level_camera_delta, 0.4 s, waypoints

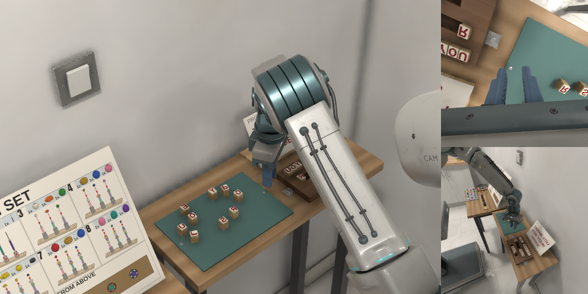R 81 993 1068, 0 100 0, -36 0 -93, 21. Base. Camera 1056, -2 64 76, 100 3 0

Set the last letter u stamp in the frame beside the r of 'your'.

R408500448499449499500 B500500500
